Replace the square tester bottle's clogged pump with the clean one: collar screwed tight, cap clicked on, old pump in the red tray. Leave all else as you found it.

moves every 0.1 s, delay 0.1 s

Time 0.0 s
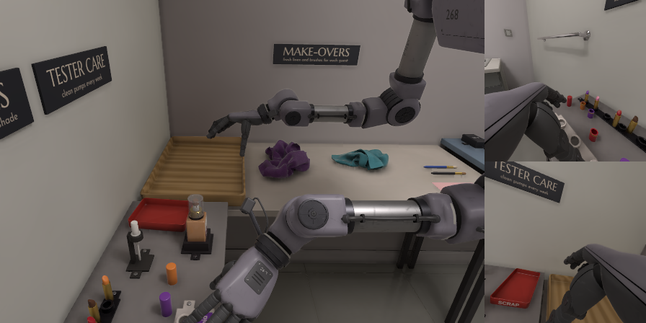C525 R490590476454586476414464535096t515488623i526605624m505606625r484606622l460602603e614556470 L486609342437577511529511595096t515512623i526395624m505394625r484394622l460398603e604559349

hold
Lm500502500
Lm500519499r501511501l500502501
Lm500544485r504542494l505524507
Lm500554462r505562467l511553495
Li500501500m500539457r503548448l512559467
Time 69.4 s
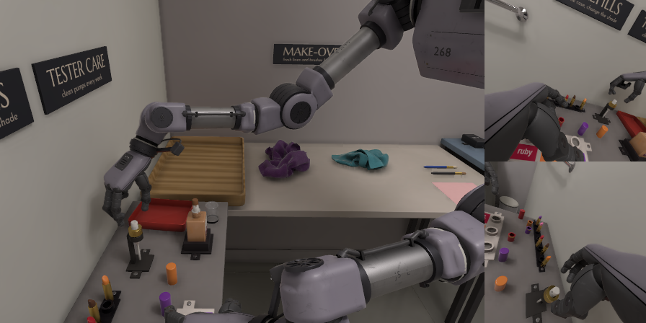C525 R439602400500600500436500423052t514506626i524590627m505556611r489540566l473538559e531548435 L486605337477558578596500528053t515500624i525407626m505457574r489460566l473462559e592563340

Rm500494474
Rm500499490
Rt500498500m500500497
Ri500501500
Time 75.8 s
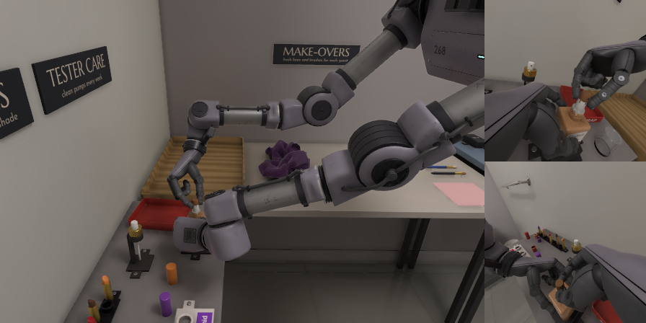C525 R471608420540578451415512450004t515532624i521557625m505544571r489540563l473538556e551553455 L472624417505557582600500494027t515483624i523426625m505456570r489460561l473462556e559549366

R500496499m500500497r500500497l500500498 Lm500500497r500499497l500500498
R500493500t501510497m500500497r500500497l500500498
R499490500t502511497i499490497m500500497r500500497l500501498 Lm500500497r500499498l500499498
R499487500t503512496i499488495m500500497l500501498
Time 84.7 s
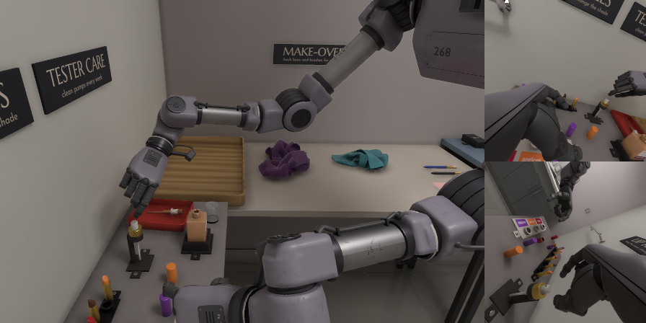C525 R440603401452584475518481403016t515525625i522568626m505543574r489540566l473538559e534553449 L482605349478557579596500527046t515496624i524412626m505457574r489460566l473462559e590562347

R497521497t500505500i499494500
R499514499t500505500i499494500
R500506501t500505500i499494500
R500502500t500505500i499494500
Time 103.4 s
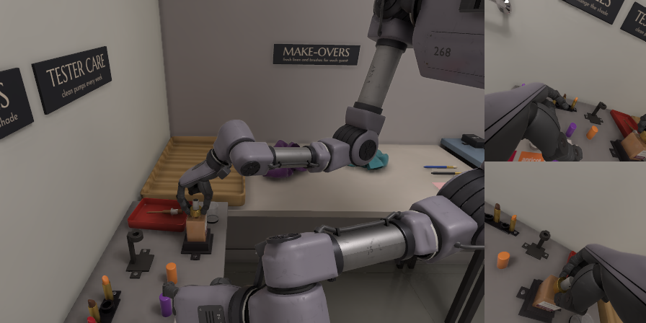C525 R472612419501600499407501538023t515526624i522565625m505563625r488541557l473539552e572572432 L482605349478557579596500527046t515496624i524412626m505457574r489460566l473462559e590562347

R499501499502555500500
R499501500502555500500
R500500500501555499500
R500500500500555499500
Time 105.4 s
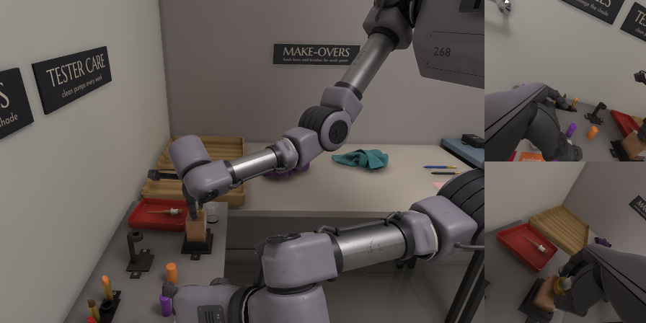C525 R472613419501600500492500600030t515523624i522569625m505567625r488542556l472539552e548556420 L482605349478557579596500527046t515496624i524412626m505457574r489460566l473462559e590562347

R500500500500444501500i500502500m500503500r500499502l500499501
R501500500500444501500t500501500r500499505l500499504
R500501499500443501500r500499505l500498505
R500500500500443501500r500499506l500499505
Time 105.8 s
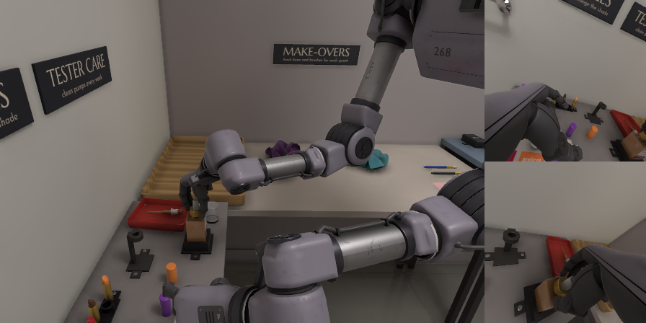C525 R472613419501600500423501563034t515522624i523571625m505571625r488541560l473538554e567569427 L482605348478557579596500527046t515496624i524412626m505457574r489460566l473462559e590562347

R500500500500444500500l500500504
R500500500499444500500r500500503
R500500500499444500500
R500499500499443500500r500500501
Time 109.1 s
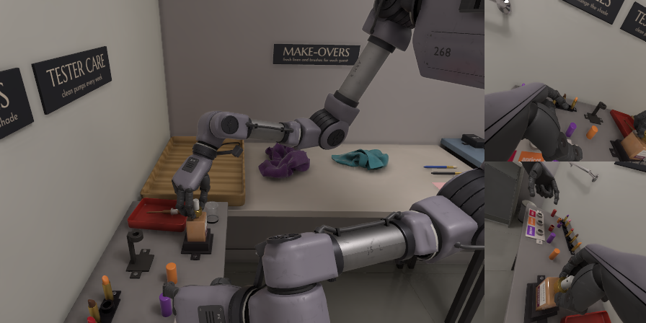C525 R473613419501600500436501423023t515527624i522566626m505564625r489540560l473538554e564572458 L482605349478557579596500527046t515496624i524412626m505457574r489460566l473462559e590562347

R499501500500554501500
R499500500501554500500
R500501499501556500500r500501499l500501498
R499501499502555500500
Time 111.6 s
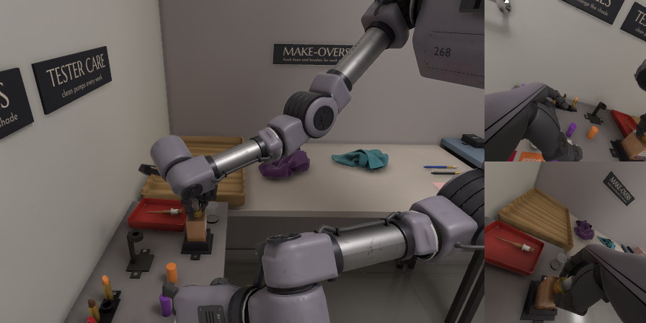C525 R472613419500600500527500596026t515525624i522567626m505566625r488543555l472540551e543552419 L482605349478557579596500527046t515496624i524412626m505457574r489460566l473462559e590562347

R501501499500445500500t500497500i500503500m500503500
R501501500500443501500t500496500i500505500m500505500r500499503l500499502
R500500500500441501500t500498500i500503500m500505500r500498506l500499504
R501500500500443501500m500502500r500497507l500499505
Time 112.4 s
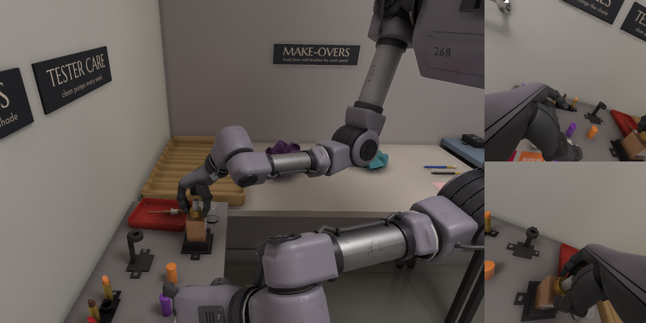C525 R472613419501600500403501525034t515522624i523572626m505571625r489540565l473538558e574574437 L482605349478557579596500527046t515496624i524412626m505457574r489460566l473462559e590562347

R500500499499442500500
R499499500499442500500
R500499500499442500500
R500499500499441500500
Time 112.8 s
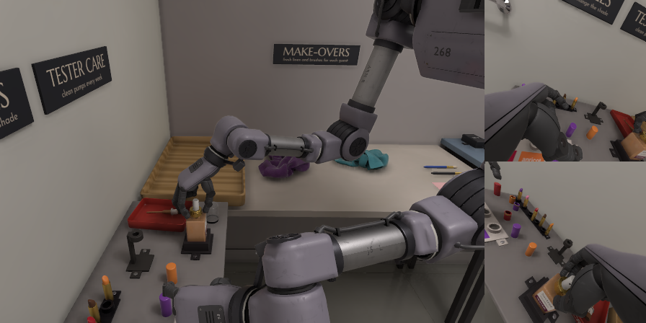C525 R473613419500600501416501446034t515522624i523572626m505571625r489540566l473537559e568573454 L482605349478557579596500527046t515496624i524412626m505457574r489460566l473462559e590562347

R500500499498442499500
R500500500498443499500
R500498500498451499500
R500498500499462499500
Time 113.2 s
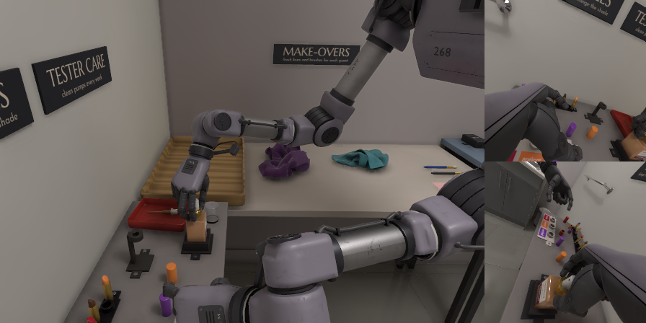C525 R473614419499600501471501404034t515522624i523572626m505571625r489540566l473537559e556568460 L482605349478557579596500527046t515496624i524412626m505457574r489460566l473462559e590562347

R500499499499478498500
hold
R500500500500498499500
hold
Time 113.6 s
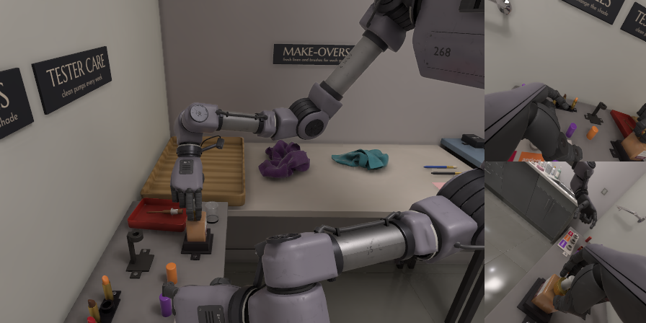C525 R473613419500600500507500400034t515522624i523572626m505571625r489540566l473537559e546563458 L482605349478557579596500527046t515496624i524412626m505457574r489460566l473462559e590562347

hold
R501500500500501500500t500502500i500497500m500498500
R501500500500502500500t500505500i499493500m500495500
R500501500500503500500t500505500m500495500
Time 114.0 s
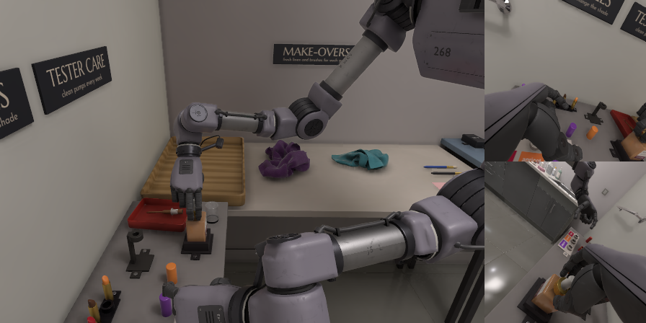C525 R473613419500600500507500400032t515523624i523570626m505570625r489540566l473537559e547563458 L482605349478557579596500527046t515496624i524412626m505457574r489460566l473462559e590562347

R499500500500505500500t500505500i499493499m500495500
R500500500500513500500t500499500i500498499m500495500
R500500500500521500500m500498500
R500501500500532500500t501517495i499491497m500494497r500500499l500500499
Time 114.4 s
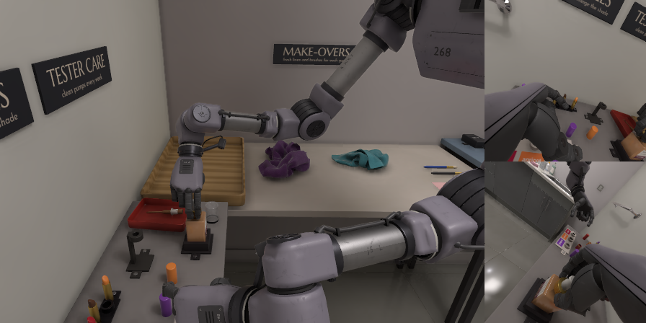C525 R473613419500600500493500400026t515524625i522565625m505565626r489540566l473537559e551566460 L482605348478557579596500527046t515496624i524412626m505457574r489460566l473462559e590562347

R500501500500540500500t503532488i499485495m500488494r500500497l500500498
R500501500500544500500t504533488i499483495m500487494l500500497
R500500500500544501500t505535486i498481494m500484493r500500497
R499500499500546501500t505538483i498479492m500482491r500500497l500500498
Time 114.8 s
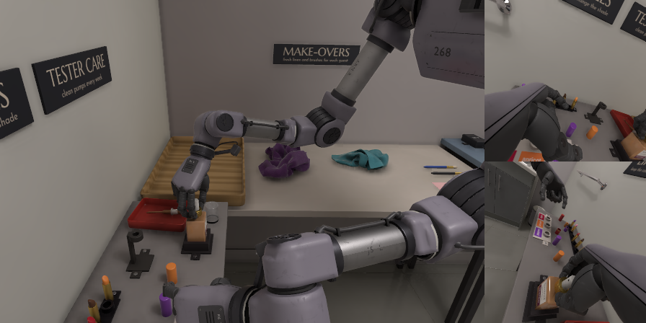C525 R473613419501600500441500419021t514528624i522564625m505564625r489540563l473537557e564572458 L482605349478557579596500527046t515496624i524412626m505457574r489460566l473462559e590562347

R500500500501546500500t506539481i498478491l500500498
R499500500501546500500r500500497l500500498
R499500500501545500500l500501498
R500501500501544500500t506539482m500481491r500501497l500501498
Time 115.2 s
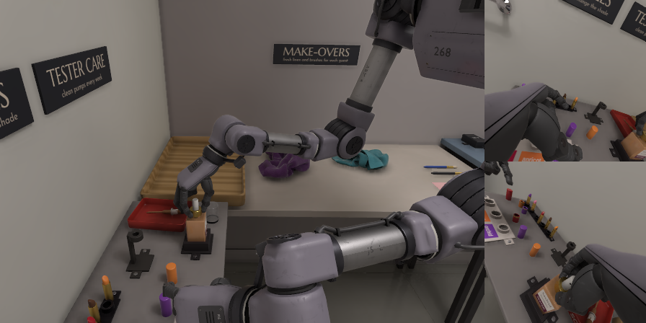C525 R472613419500600499407500464021t514528624i522564625m505564625r489540560l473537555e572574449 L482605348478557579596500527046t515496624i524412626m505457574r489460566l473462559e590562347

R499501500501545500500
R499501499501546500500
R499500500501545500500r500501499l500501499
R500500501501545500500
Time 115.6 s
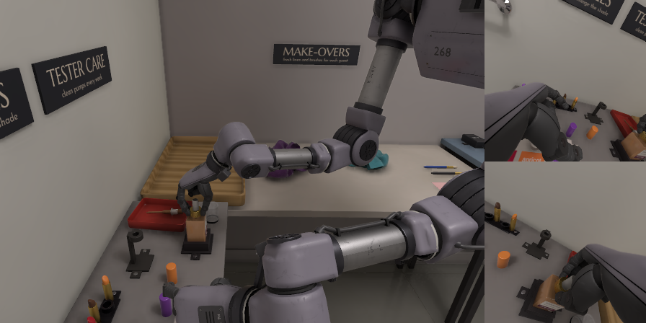C525 R472613419500600499406500534021t514528624i522564625m505564625r488541557l473538553e573572432 L482605348478557579596500527046t515496624i524412626m505457574r489460566l473462559e590562347

R499500501501546500500
R499501501500546500500t510539482r500501499l500501499
R500501501500546499500
R500500501500500500500t516540482i498481493m500479490
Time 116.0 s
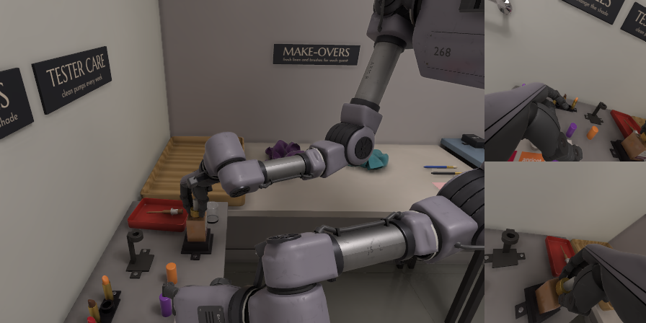C525 R472614419499600499445500584020t507528623i522562625m505566625r488543556l472540551e561565424 L482605348478557579596500527046t515496624i524412626m505457574r489460566l473462559e590562347

Rt518540482
hold
hold
hold
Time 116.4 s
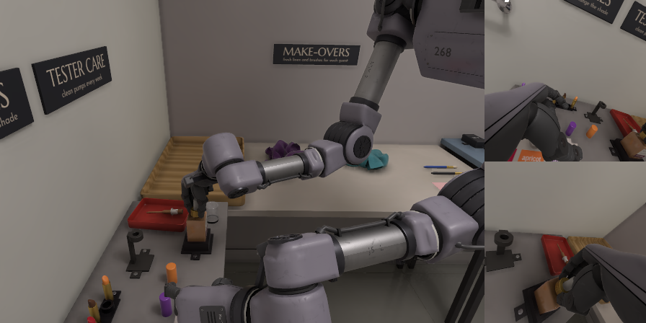C525 R472613419500600500438500578021t511528624i522563625m505565625r488543556l472540551e565568426 L483605349478557579596500527046t515496624i524412626m505457574r489460566l473462559e590562347

Rt514540481m500482491
Rt507520494i499491497m500491496
R500500501500500500500t499500500i500499500m500500501
Ri500501500m500501500
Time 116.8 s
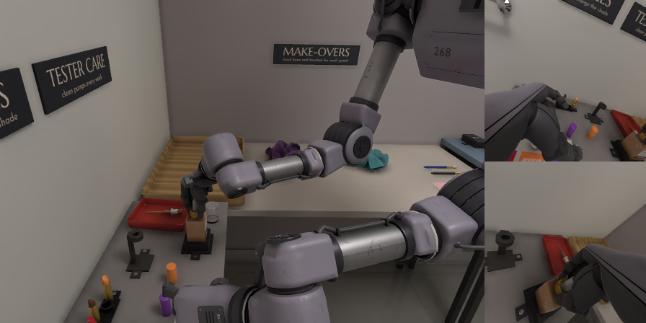C525 R472613419499600500437500578022t511527624i522563625m505565625r488543556l472540551e565568426 L482605348478557579596500527046t515496624i524412626m505457574r489460566l473462559e590562347

R500500500500499500500t501500500
R501501500500498500500i500501500m500501500
R501500500500497500500t501500500i500502500m500501500
R500500500500491500500t501496500i501506500m500505500r500500501l500500501
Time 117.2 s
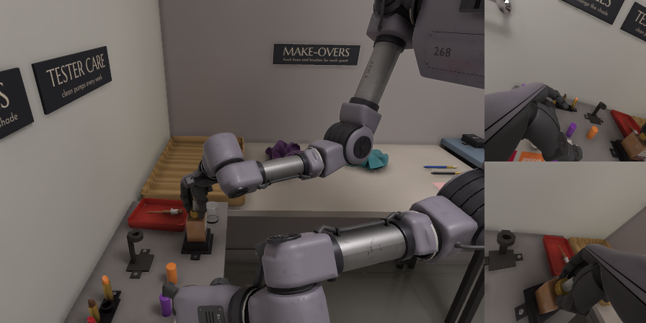C525 R472614419499600500436500576026t510525624i522565626m505567625r488543556l472540551e566568426 L482605348478557579596500527046t515496624i524412626m505457574r489460566l473462559e590562347

R500500500500483500500t503493500i501510500m500508500r500499505l500499504
R500501500500470500500t504491500i501511500m500511500l501498505
R500500500500458500500t503495500i501507500m500507500r500499505l501498506
R501500501500452500500i500502500m500502500r500499505
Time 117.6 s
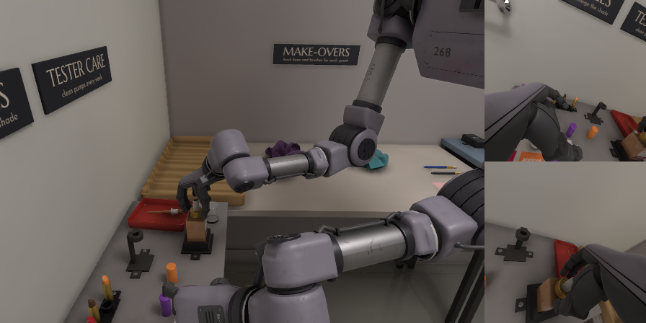C525 R472614419500600500411500545046t514516624i523577626m505578625r488542561l473538557e572572432 L482605348478557579596500527046t515496624i524412626m505457574r489460566l473462559e590562347

R500499501500453501500t501501500r500499504l500500503
R500499500500460501500r500499503
R500498499499467501500
R500496499499479500500
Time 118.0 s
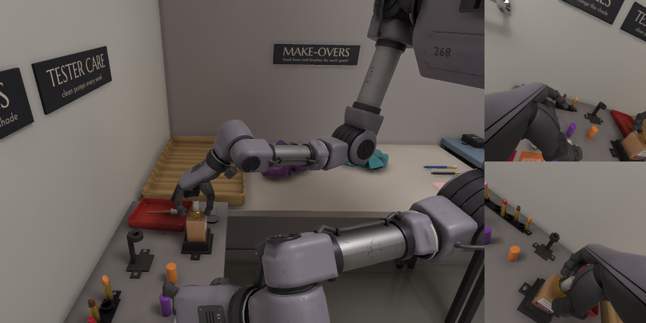C525 R472614419500600500401500488045t515517624i523576626m505577625r489540565l473538559e574574443 L482605349478557579596500527046t515496624i524412626m505457574r489460566l473462559e590562347

R500491500499488500500
R500484500500489500500
R501477501500486500500
R501474501500484500500
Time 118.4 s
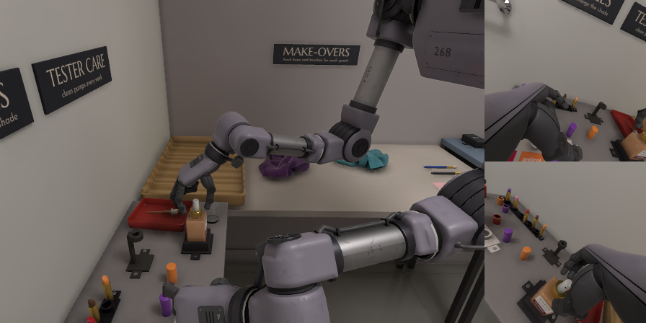C525 R472609418499600500404499472045t515517624i523576626m505577625r489540566l473538559e573574446 L482605348478557579596500527046t515496624i524412626m505457574r489460566l473462559e590562347

R501474501500485500500
R500479501500488500500
R500487500500493499500
R500494500500496499500
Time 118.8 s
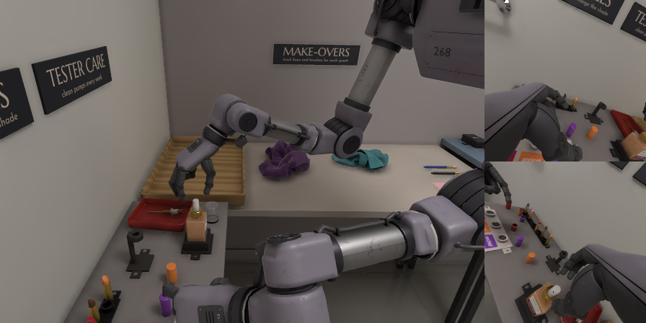C525 R473599419499600500411499454045t515517624i523576626m505577625r489540566l473538559e568573451 L482605349478557579596500527046t515496624i524412626m505457574r489460566l473462559e590562347

hold
R500500500500500500500
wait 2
Rt500497501i501504501m500495498
Rt500488502i501514502m500480487
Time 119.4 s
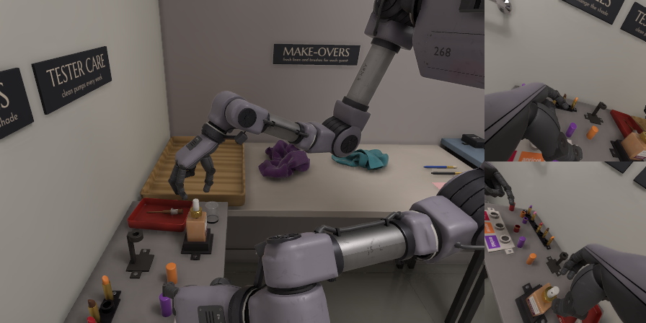C525 R473598419500600500412500452045t515517624i523576626m505577625r489540566l473538559e568573451 L482605349478557579596500527046t515496624i524412626m505457574r489460566l473462559e590562347

Rt500478500i502522500m500472471
Rt500476498i502522498m500475459
Rt500483497m500488466
Rm500496484
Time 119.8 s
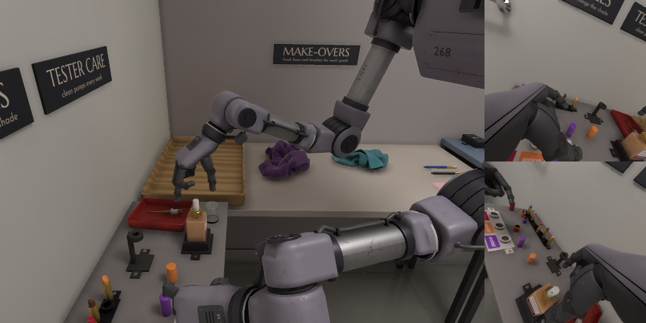C525 R473598419500600500412500453065t515493624i526602626m505545587r489540566l473538559e568573451 L482605349478557579596500527046t515496624i524412626m505457574r489460566l473462559e590562347

Rm500499494
Rm500500497
R500500501t500501501i499496501
R500501506498500499500t500505501i499492501
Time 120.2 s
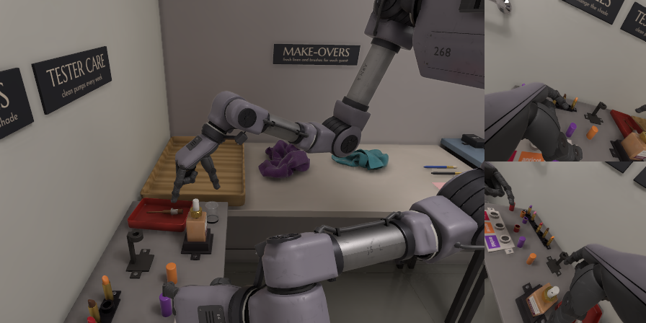C525 R473598419500600500412500453071t515488623i526604625m505543575r489540566l473538559e568573451 L482605349478557579596500527046t515496624i524412626m505457574r489460566l473462559e590562347

R500502513496500497500t500508501i499490500m500500499
R499503525493501495500t500510501i499490500
R499503536489501492500t500511501i499496500
R500504545486500490500t500508499i500496500
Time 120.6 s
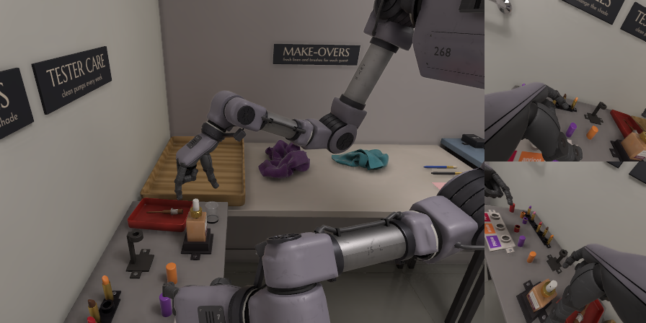C525 R473599425505600493412501453054t515498626i525591626m505543574r489540566l473538559e566572467 L482605348478557579596500527046t515496624i524412626m505457574r489460566l473462559e590562347

R500507550485500489500t500498500i500495500
R500512549484501489500t500512501i498481499m500500498r500500498l500500498
R499517546484501489500t500502499i500501500m500500501r500500501l500499500
R499525540486501490500t501510499i500494500m500500499r500500499l500500499
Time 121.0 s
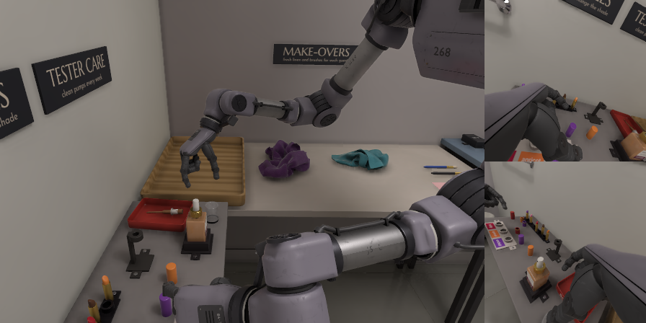C525 R474603444519594472412504453039t515507626i523579625m505544573r489540565l473538558e563559496 L482605349478557579596500527046t515496624i524412626m505457574r489460566l473462559e590562347

R498529532488501492500t500495499i501509500m500500501r500500501l500500501
R499526520491501494500
R499517512494500496500
hold
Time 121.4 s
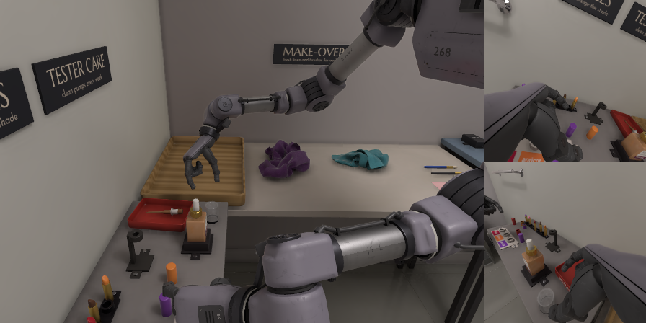C525 R474613455529586458412506453046t515505625i524587626m505543574r489540566l473538559e559555499 L482605349478557579596500527046t515496624i524412626m505457574r489460566l473462559e590562347

R500503502i500501500
hold
hold
R502503497i500498500
R505508494t500503500i499495500
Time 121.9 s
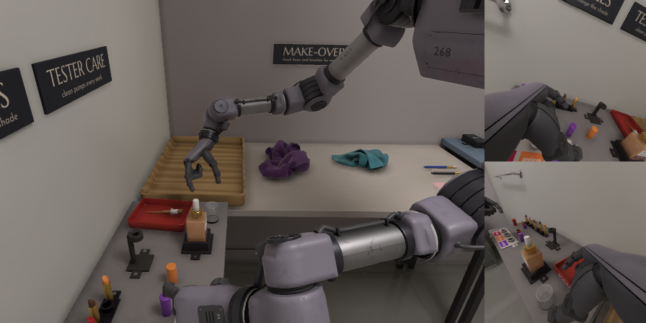C525 R474615456530585456412506453048t515503625i524589626m505543574r489540566l473538559e559555499 L482605349478557579596500527046t515496624i524412626m505457574r489460566l473462559e590562347

R509517488
R511524484t500503500i500495500
R511527485t500503500i500495500
R508525489t500503500i500495500
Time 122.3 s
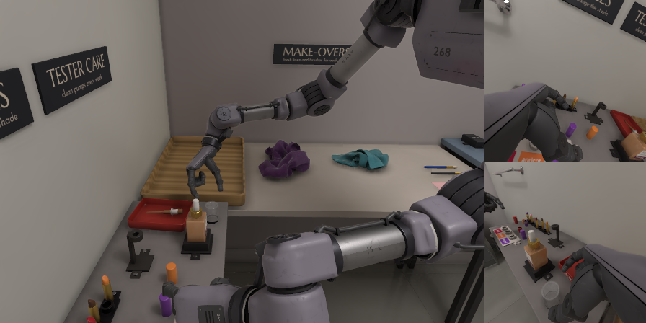C525 R477621452530585456412506453043t515506625i524583626m505543574r489540566l473538559e561559495 L482605349478557579596500527046t515496624i524412626m505457574r489460566l473462559e590562347

R505520494i500495500
R502513496t500502500i500495500
R501507498t500502500i500495500
Rt500503500i500495500
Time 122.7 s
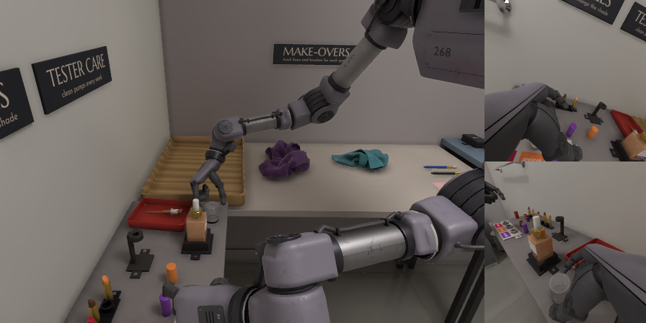C525 R479630448530585456412506453036t515509625i523576626m505543574r489540566l473538559e562563490 L482605349478557579596500527046t515496624i524412626m505457574r489460566l473462559e590562347

Rt500503500i500495500
Rt500504500i500495500
Rt500504500i500495500
Rt500505500i500495500
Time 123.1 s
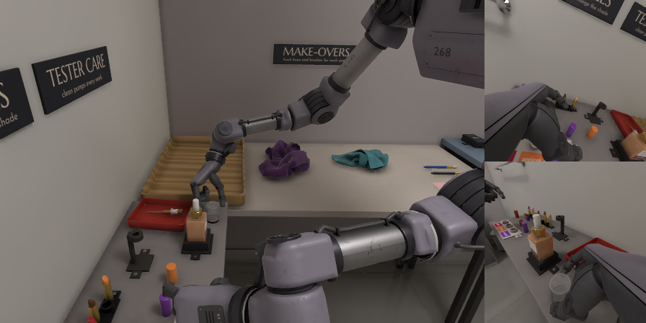C525 R479630448530585457412506453029t515513625i523570626m505543574r489540566l473538559e562563490 L482605349478557579596500527046t515496624i524412626m505457574r489460566l473462559e590562347

Rt500505500i500495500
Rt500505500i500495500
Rt500507499i499493498
Rt501521496i498480493m500500497r500500498l500500498
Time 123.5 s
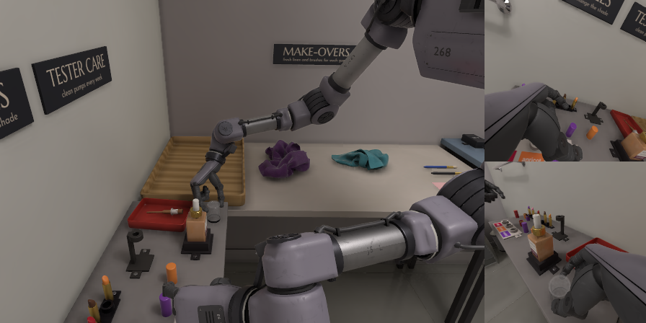C525 R479630448530585457412506453023t515516625i522566626m505543574r489540566l473538559e562563490 L482605349478557579596500527046t515496624i524412626m505457574r489460566l473462559e590562347

Rt503534490i497469485r500500497
Rt504537488i497467483m500500497r500500497l500500497
Rt506538487i497465482m500500497r500500497
Rm500500497r500500497l500500498
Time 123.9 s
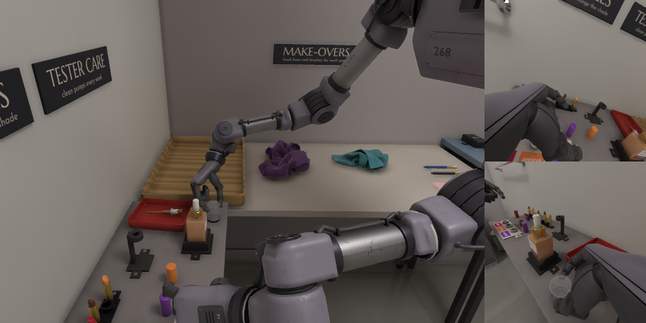C525 R479630448530585457412506453020t512519624i522564625m505544571r489540563l473538557e562563490 L482605349478557579596500527046t515496624i524412626m505457574r489460566l473462559e590562347

R500500500m500500497r500500497l500500498
R500494500t508537487m500500497r500501497l500500498
R500486500
R499473499t509537488m500500497r500501498l500501498
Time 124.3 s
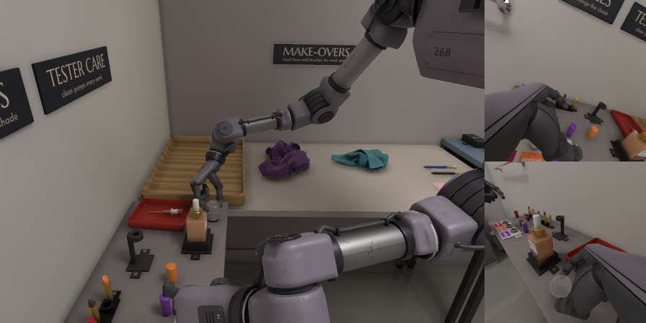C525 R479629448530585457412507453020t511519624i522564625m505544567r489541559l473538554e562563490 L482605348478557579596500527046t515496624i524412626m505457574r489460566l473462559e590562347

R499462497
R498452494t510537487m500501497r500501498l500501498
R498448491
R497446488
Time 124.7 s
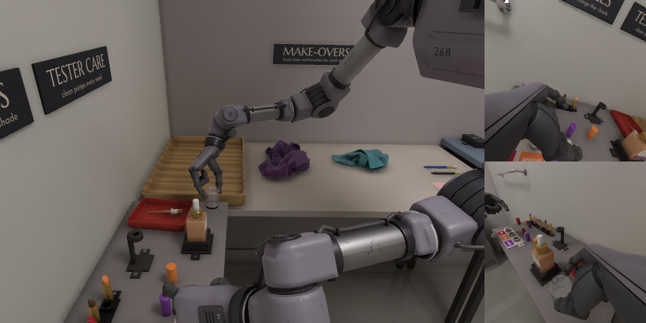C525 R479612447529585457412506453020t513519624i522564625m505544564r488542556l473539552e564558499 L482605349478557579596500527046t515496624i524412626m505457574r489460566l473462559e590562347

R496449483r500501499l500501499
R493460472
R490473460
R489488453
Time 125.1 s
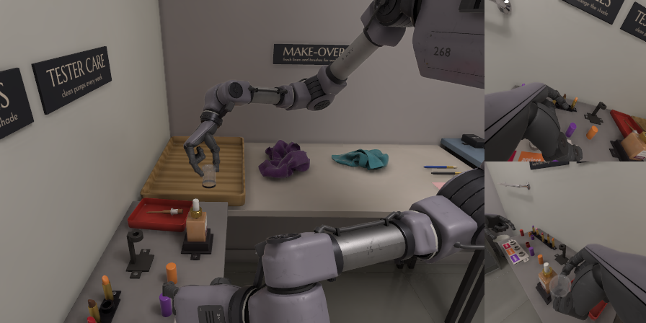C525 R477594440529585457412506453021t514519624i522564625m505545563r488543555l472540551e561556500 L482605349478557579596500527046t515496624i524412626m505457574r489460566l473462559e590562347

R489499456
R492503468
R495503479
R498502492
